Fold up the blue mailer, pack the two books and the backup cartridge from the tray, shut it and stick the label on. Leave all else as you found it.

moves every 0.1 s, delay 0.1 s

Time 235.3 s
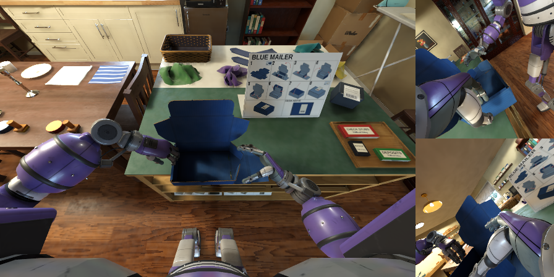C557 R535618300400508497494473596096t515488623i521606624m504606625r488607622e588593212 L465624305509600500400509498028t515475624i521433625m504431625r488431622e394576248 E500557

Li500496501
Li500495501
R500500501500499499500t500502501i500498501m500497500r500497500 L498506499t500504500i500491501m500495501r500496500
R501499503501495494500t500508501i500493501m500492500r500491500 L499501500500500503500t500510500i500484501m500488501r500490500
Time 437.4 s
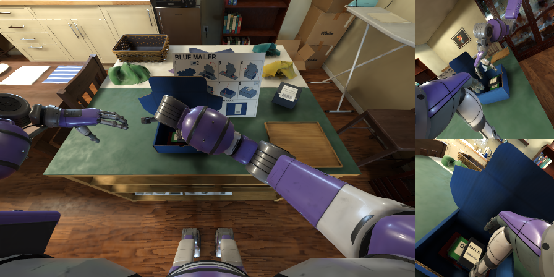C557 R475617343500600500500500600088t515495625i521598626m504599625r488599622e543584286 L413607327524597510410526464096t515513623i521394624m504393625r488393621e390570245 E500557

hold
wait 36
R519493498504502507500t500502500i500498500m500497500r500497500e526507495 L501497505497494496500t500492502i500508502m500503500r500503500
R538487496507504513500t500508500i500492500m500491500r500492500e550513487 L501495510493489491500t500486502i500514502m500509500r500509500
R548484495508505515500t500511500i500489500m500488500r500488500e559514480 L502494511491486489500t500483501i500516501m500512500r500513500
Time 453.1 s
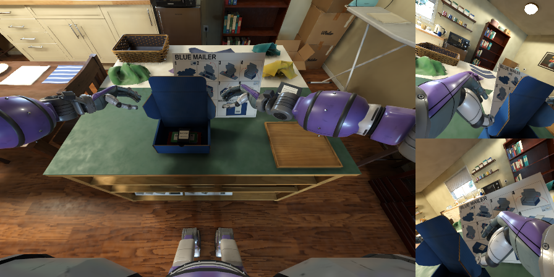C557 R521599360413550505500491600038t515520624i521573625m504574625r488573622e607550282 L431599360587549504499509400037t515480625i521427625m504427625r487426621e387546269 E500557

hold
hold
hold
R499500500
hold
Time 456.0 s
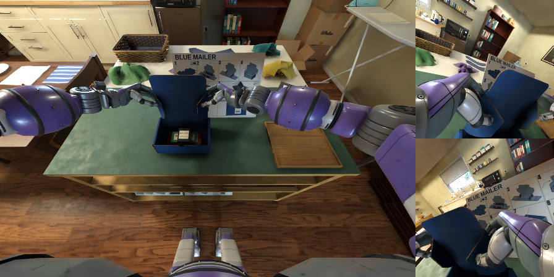C557 R499599362414550499500503600031t514519624i521564625m504565625r488561622e595557290 L452599363586550498499497400026t514479624i521437625m504437625r487436621e391544276 E500557

R497500501i500496500m500496500 L504500501i500505500m501500500r500505500
R497500501i500496500m500496500 Lt502492499i500503499m501501499r500506500
R497500501i500496500m500496500 L503501501t503479495i499508497m501504498
R498500501i500496500m500496500 L503500501t504468490i499514494m500508497r501504499
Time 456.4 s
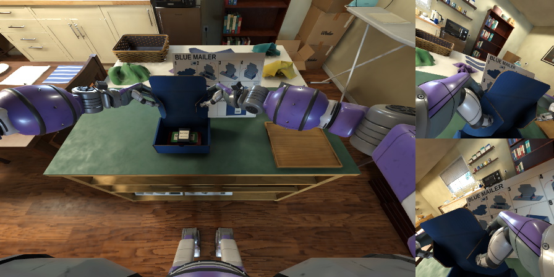C557 R498599363414550499500503600026t514519624i521560625m504560625r488562621e594557291 L453599363586550498499497400022t514478624i521441625m504440625r487441622e391544277 E500557

R498500502i500495500m500496500r500501500 L502500501t504469489i499515493m500508496r501506498
Ri500495500m500495500 L502500501t503478492i499517493m500510496r501507497
Ri499500500m500495500 Lt501490497i500513495m500507498r500502499
Rt501509500i499497499m500499500 Lt501489496m500507498r500502499
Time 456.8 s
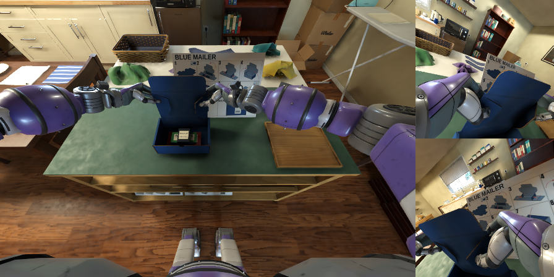C557 R498599363414550499500503600023t514518624i521556626m504556625r488563621e593557291 L454599364586550498499497400001t515462621i519447623m504446623r488446621e391544277 E500557

Rt502522496i499491496m501497498r500499500 Lt502484494i501514494
Rt504533491i499484493m501494496r500497499 Lt502480492m501507497
Rt504532489i499483492m501491495 Lt501484494i498511495m501505497
Rt502523492i499482492m500489495r500497499 Lt499489496i497508497m501504498
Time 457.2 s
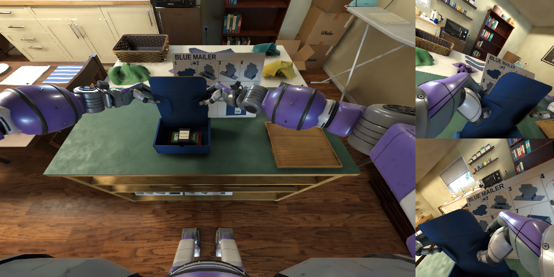C557 R497599363413550499500503600003t515534622i520551624m505552623r488561621e593557291 L454599364587550497499497400001t516464622i523448623m504447623r488446620e391544277 E500557

R500500499t501512496i500486495m500492497r500499500 L500500499501500500500m500504498r500501500
R500501495504500500500t501511497i501487495m500493498 L500501495505500500500t500486496i498512496m500507498
R500503490509500500500m501495498 L499503491509500500500
R499504487512500500500t501517494i499488494m501495497r500499500 L500504488511500500500t500483494i499512495m500508497
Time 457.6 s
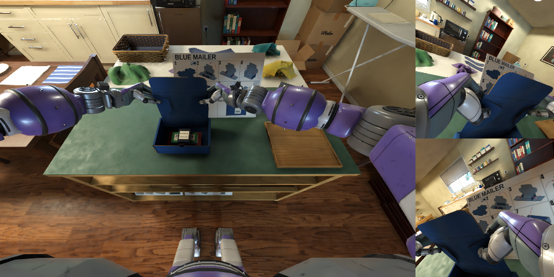C557 R498599362413550501501498600002t515532623i522549624m504550624r488560620e594562288 L454599363587550500499502400001t515465623i521449624m504448624r488446621e390546274 E500557

R499504488512500500500t501520492i498486493m501494496 L500505487512500500500t500479492i499513494r500501500
R499505488512500500500t501524490i496485492m500493496r500498500 L500506488512499500500t501476490i499514493m501508496r500502499
R499506488512500500500i495486493m500494497 L500507488512499500500t501475490i500515493
R500507488512500500500t501525490i498481491m500490496 L500508488511500500500i502516492m501509495r500502499
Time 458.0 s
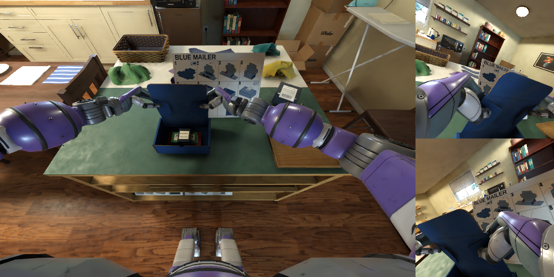C557 R497600358413549510500481598002t516533622i521549624m504550623r488558620e594574279 L454599358587549509499519402001t515464623i517449624m504448624r488447620e388554267 E500557

R500508488512500500500r500498500 L500508488511500500500
R499508489511501500500 L500509489512500500500e500516486
R499508489511501500500 L501508489512500500500e501515486
R500508489511500499500 L501508489511500500500
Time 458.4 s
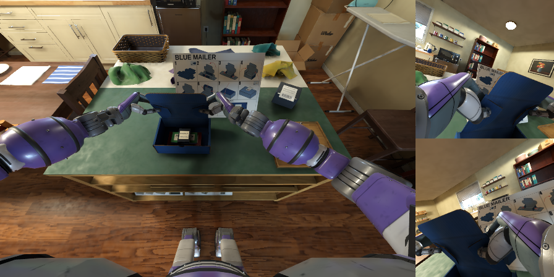C557 R497601353413546519501464593001t516532623i522548625m502549624r488556620e592584268 L454601353587546517499536407000t515464623i519449624m505448624r487447620e388560260 E500557

R500508490511500499500i497482491r500498500 L501507490510500500500t499476489
R500506494 L501505494507500500500
R500505498502500500500
R500504500t501526490r501497499
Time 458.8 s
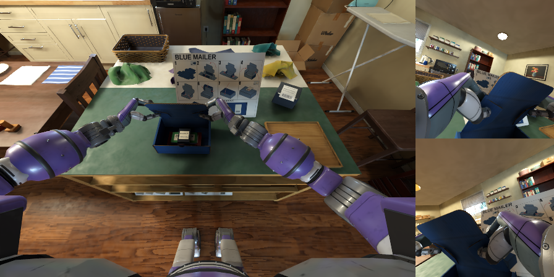C557 R497602349414544524501453588001t515532623i521548625m502548624r487555621e590589263 L454602350587544523499547412000t515464623i519449624m505448624r487447620e388563257 E500557

hold
L500500501
Lt499477490i500515493r501503499
hold
Rt500526490
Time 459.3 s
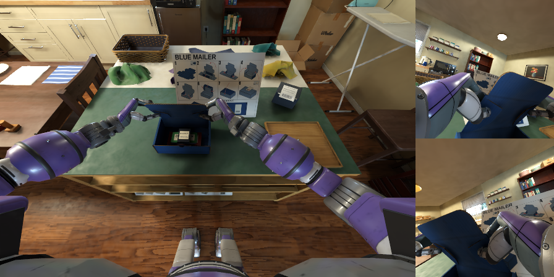C557 R497602349413543524501453588001t515532623i521548625m502548624r488554620e590589262 L454602350587544523499547412000t515464623i523449624m505448624r488447620e388563256 E500557

Li496512494
L501501500t499484494i496509496m500506497r500501499
Lt500496499i499502499m500501499r500501500
L500502500t500501500i501499500m500499500r500499500
Rt500526489m503490494 Lt500501500m500498500r500498500
Lt500502500i500498500m500498500r500497500
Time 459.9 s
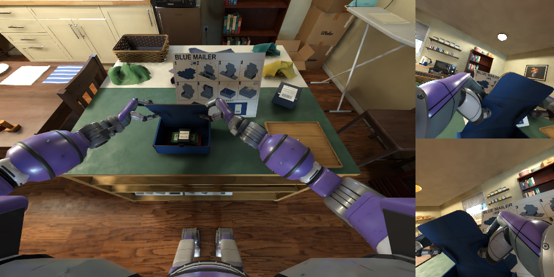C557 R497602349413544524501453588001t515532623i521548625m502548624r488554620e590589262 L454602350587544523499547412004t515466623i525448625m504447624r488447621e388563256 E500557

Lt500502500i500498500m500498500r500497500
L501501501t500506500i501489500m500491500r500491501
Lt500512500i498481500m500485500r500488501
Lt500519500i497480500m500486500r500483501
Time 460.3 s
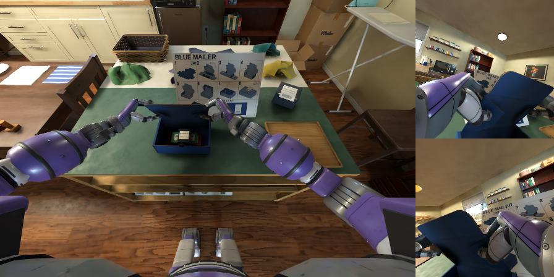C557 R497602349413543524501453588001t515532623i521548625m502548624r488554620e590589262 L454603350587544522499547412016t514472624i526442625m504441624r488441621e388564256 E500557

Rt499526489i498481490 Lt501520500i498485501m500485501r500488500
Lt501516500i497492501m500490501r500489500
hold
Li498499500
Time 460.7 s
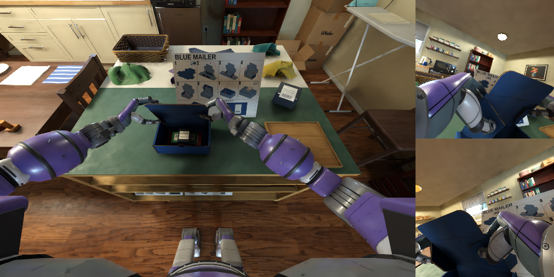C557 R497602349413543524501453588001t515532623i521548625m502548624r488554620e589589262 L454603350587544523499547412055t515494624i522423626m504424625r488425621e388564256 E500557

L499501500t501499500
L498501499t501497500
L497501498t501495501
L497501498t501494501
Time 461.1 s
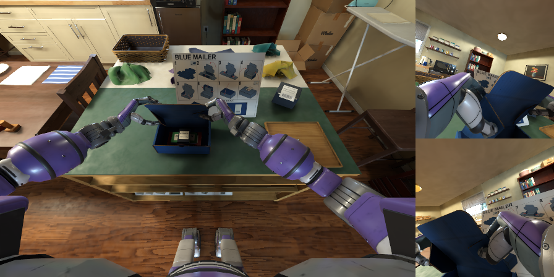C557 R497602349413543524501453588001t514532623i521548625m502548624r488554620e589589262 L453603349587544523499547412056t515494624i521423626m504423625r488422622e388563256 E500557

Rt498526490m503489494 L496502498t500494501
L495502498t500494500
L493502498t500495500
L492501498t500495500
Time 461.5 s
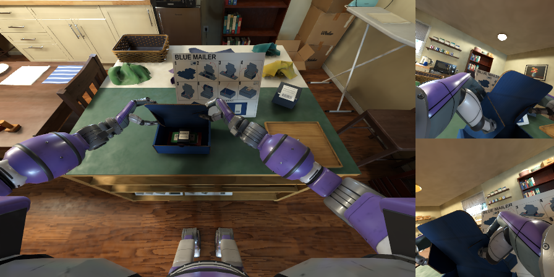C557 R497602349413543524501453588001t514532623i521548625m503548624r488553620e589589262 L452603348587544523499547412051t515489624i521423626m504423625r488422622e388563255 E500557

Rt498526489m502490494 L491501499
L489501499t500499500
L488501500t499501500
Rm503489493 L483499501
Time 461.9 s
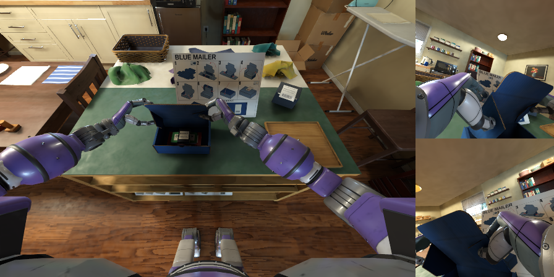C557 R497602349413543524501453588001t514532623i521548625m502548624r488553620e589589262 L447604348587544523499547412047t516485625i521423626m504423625r488422622e387562255 E500557

L472497501t500499500
L466490500t500498500
Rm501491494 L475472502
Rm500492495 L490456505500499501500
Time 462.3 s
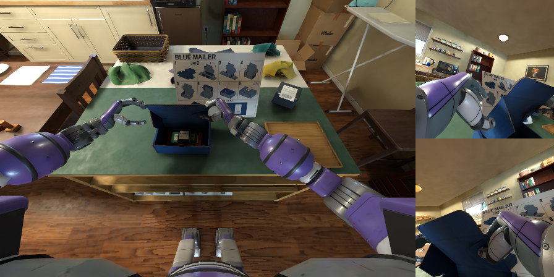C557 R497602349413544524501453588001t514532623i521548625m505548624r488553620e590589262 L436600348587544523499547412047t515485625i521423626m504423625r488422622e384556253 E500557

L505451505500498503500
L516455504499497507500
Rm503489493 L527465503499494511500
L535475501499492515500
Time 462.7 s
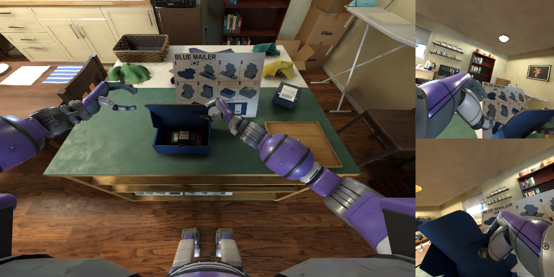C557 R497602349413543524501453588001t514532623i521548625m502548624r488552620e589589262 L441580350581552527499546411046t515484625i521423626m504423625r488422622e380544250 E500557

L538480500500492516500
L536481501500492515500
L538482501500492516500e503488519
L539484501500492517500e507496526
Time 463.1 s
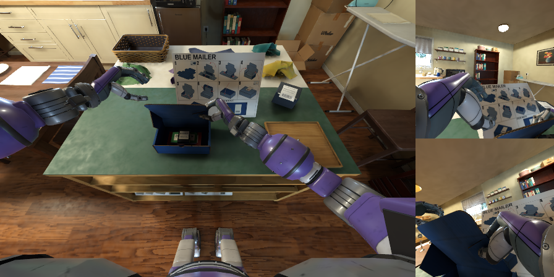C557 R497602349413543524501453588001t514532623i521548625m502548624r488552620e589589262 L454573350566567535500546411046t515484625i521423626m504423625r488422622e380538255 E500557

L541487501499492518500
L540490503499491517500
L540493504499491517500
Rt497526489 L539496506499491517500
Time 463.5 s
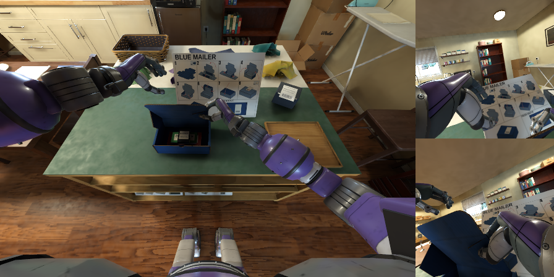C557 R497602349413543524501453588001t514532623i521548625m502548624r488552620e589589262 L471568351543581541499545411046t515484625i521423626m504423625r488422622e387541272 E500557

L540497507499491517500e542503558
L540497507499491517500e550499557
L540498507500491517500e556497552
L539501505500492517500e559497545
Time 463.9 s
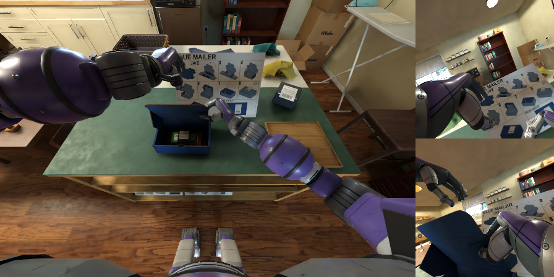C557 R497602349413543524501453588001t514532623i521548625m502548624r488552620e589589262 L487567353517588544499544410046t515484625i521423626m504423625r488422622e407541295 E500557

L527512501500494512500e543503527
L513522496500497506500e522510511
L503519496
hold
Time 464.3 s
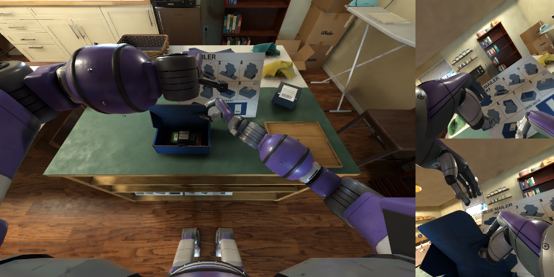C557 R497602349413543524501453588001t514532623i521548625m502548624r488552620e589589262 L496573352500590544499544410046t515484625i521423626m504423625r488422622e419543302 E500557

hold
hold
R500504501498501499500 L500506490
R500504501495501499500 L500511481
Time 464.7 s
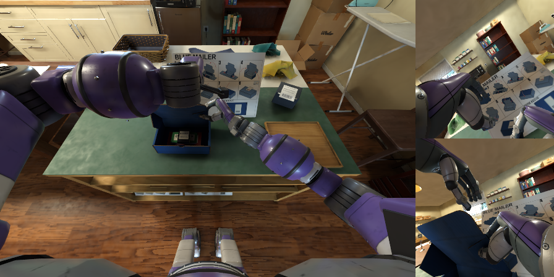C557 R497602349413544524501454589001t514532623i521548625m502548624r488552620e590589262 L496574351501590544499544410046t515484625i521423626m504423625r488422622e419544302 E500557

R501504501492500499500 L500512478501500500500
R501504502489500499500 L500510482502500500500
R500503503487500499500 L500512484503500500500e501508498
R500502503486500499500 L500516485504500500500e502509497
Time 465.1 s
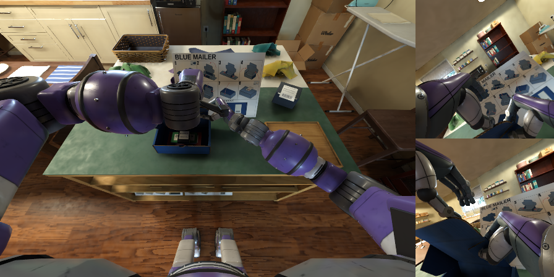C557 R497602349413547517501466594002t512530623i520545624m502548624r488552620e593584267 L496578343501588547499547412044t515482624i521423626m504423625r488422622e419548300 E500557

R501502503485500500500t499529489i499486493 L500518488504500500500
R501500503486500500500 L500518491504500500500
R501500502488500500500t504531488i499491495m503487493 L500520493504500501500t499504500
R501499502491500500500t507532488i500494497r500498499 L500521496505500501500
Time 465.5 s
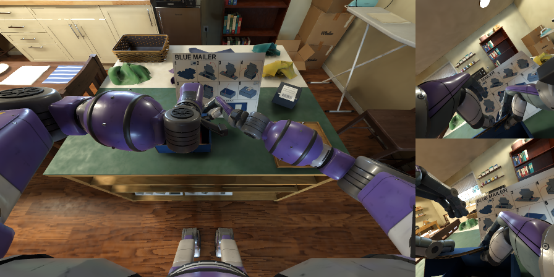C557 R497603349413549509501484599002t506528623i520539621m503550624r488555620e595578273 L496585339501585553499553415041t516479624i521423626m504423625r488422622e419553299 E500557

R502499501496500500500 L500521499505500500500t499507500
R502498501501500500500t510532488i500496498m501490494r500496498 L500521501504500500500t499510501
R501499500505499500500 L500519504503500501500t499511501e502507498
R500498500508499500500t513532488i501497498r501494498 L499519506502500501500t498514501e502505499
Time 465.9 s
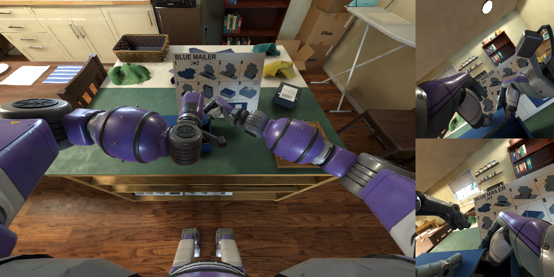C557 R497603350413549509501483599001t503529623i519540621m503550625r487557621e595578273 L496591339501582558499558418038t517476623i521423626m504423625r488422622e420557298 E500557

R500497499508500500500t515531489i501498499m502487493 L498517508t497515501e501504499
R500497499508500499500 L498516509t497515501
R500496499507500499500t516530489i500495498r500494497 L498513509t496515501
R500497499505500500500i499493496m500491495r500493497 L498511507
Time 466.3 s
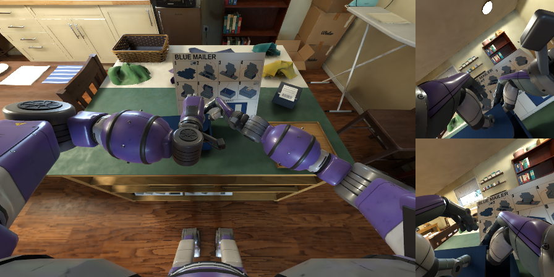C557 R497603349414548516501471596000t505531623i521542623m506549625r488556621e593583268 L496595341501581558499558419047t515485624i521423626m504423625r488422622e420558297 E500557

Rt516529488i499491495m499492495 L499507505
Ri496489494m498493496r501496498 L499503502
R500500499501500500500t515530488m498493496 L499498497501500500500t501500501
R500501499503500500500t516530488i498489495m500491495 L499494493t501498501
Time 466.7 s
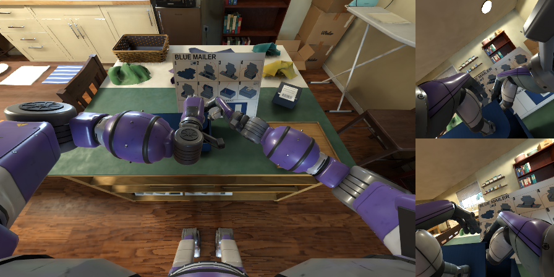C557 R497602349413547517501468595001t507531623i521544623m504549625r488554620e593584267 L496596342501581558499558419055t513493624i521423626m504423625r488422622e420559297 E500557

R500501499505500499500t517529488m501489494 L500489492500500500500t502495501
R500501498506500499500 L500485492498500501500t502494500
R500501499507500500500i498487493m498491495 L500482495497500500500t502494500e500489504
R499502498506500500500t515529488m497493496 L499482498496500500500t502494500
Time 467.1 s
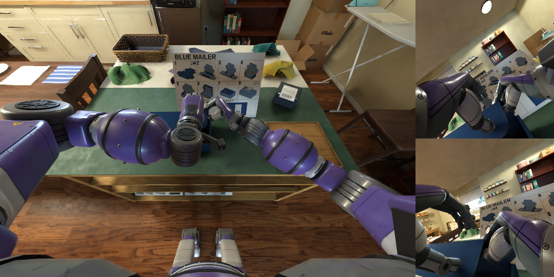C557 R497602349413545521500459591001t511531623i521546624m507549625r488552619e591586265 L496590338501583556499556417050t514488625i521423626m504423625r488422622e420556298 E500557

R500503499505501500500i498485492m498492495 L500484501496500500500t502495500
R500504499504501499500t515529488i499485493m502489494r500499500 L500487503497499500500
L500492502t500499499
R500503500501500500500
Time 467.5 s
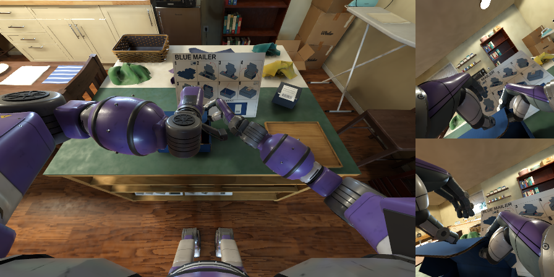C557 R497602349414544524501453588001t512531623i520546624m502549625r488551619e589589262 L496585339501585553500553415045t516483625i521423626m504423625r488422622e420553299 E500557

hold
hold
R500504502502499499500t512523492i499489495m503491494 L500499502t500503500i500498500m500497500r500497500
R501506503505498499500t504508498i500496498m501497498 L501499503499500500500t500508500i500492500m500491500r500492500
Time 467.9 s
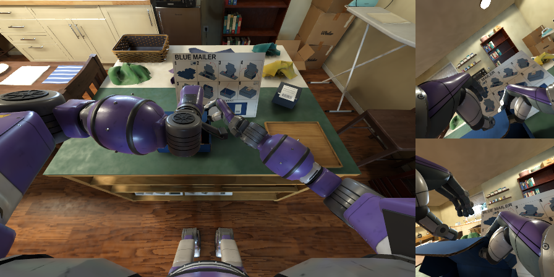C557 R498602350413543524500451587001t513531624i521546624m502548624r488551619e589589263 L496585339501585553500553415046t515484624i521422626m504423625r488422622e420553299 E500557

R502506502504499500500t499500500i499500500m499501500r500501500 L501499504t500509500i500491500r500491500
R502505500t497499500i496501500m499502501r500502500 L500499504499499500500
R503505499500500499500t497498500i498501500m499502500r500503500 L500499504499499500500
R504504498t498498500i500503501m500502500r500503500 L501499504499499500500m500499500
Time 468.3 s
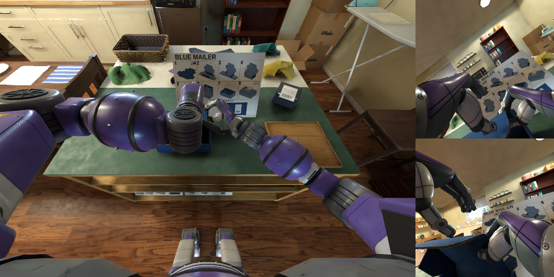C557 R498603350413542525499448585007t513528624i521549625m502551625r488553619e589590262 L496584340500586551501551414063t515492624i521414626m504414625r488413622e420553300 E500557

R505504499t499496499i500507500m499507499r500505501 L501499504499499500500
R506503499t501492499i500519498m499518500r500508501 L501499503499499500500
R507503498t502486500i500525496m501520500r500513502
R507502497t503481500i499532496m503525499r500517502
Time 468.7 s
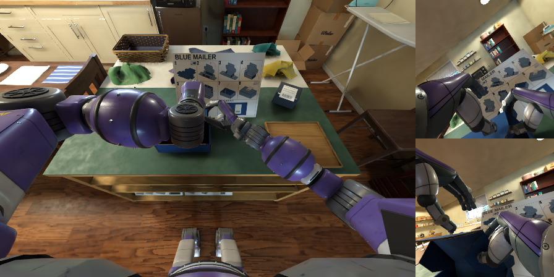C557 R501604349413543525498448585032t513520624i521566624m501566625r488562620e590589261 L496584342500586550502550414064t515493624i521414626m504414625r488413622e421552300 E500557

R509501498t502482500i500523499m501517500r500521502
R511500499t501485500i500514502m502517500r500523501
R512500500t500492501r500517500
R515500501t500498500i500501502r500508499
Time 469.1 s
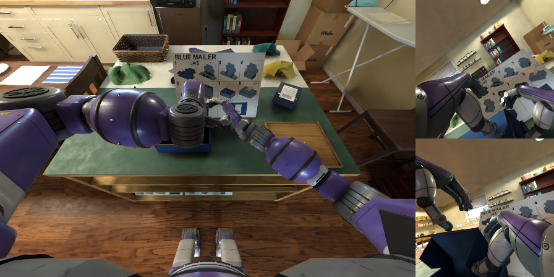C557 R505605348413543525498448585074t515500624i521590624m504588625r488588622e593588259 L496584342500586550502550414064t515492624i521414626m504414625r488413622e421552300 E500557

R527499502t500502500
R537499502500499499500t500504500
R531503506500496494500t500504500
R517508511499493488500 Lt499501501
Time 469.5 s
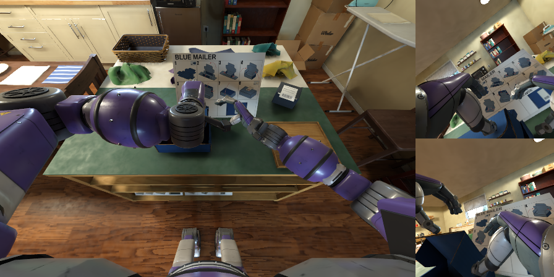C557 R517605349414546523495448585072t515503624i521590625m504590625r488590621e602580260 L496584342500586550502550414063t515492624i521414626m504414625r488413622e421552300 E500557

R506510516498491484500
R500511516498490483500
R498511515499490482500 L500504499499500500500
R498512514499490482500 L500507496498500500500
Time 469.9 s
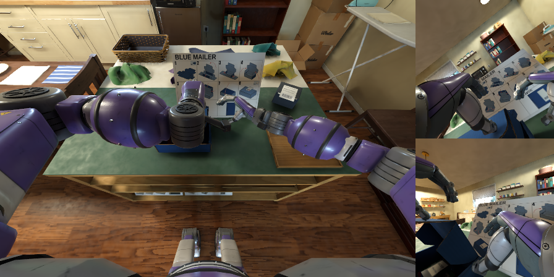C557 R519611355425566510471454584070t515505624i521590625m504590625r488590621e604565276 L496584341499587550502550413064t515492625i521414626m504414625r488413622e421553300 E500557

R497512515499490482500 L500508495498500500500t500501499
R496512515498490482500 L500508495498500500500
R496512515498490482500 L500508495497500500500e500501500
R495513515499490482500 L500509494497500500500e500501500
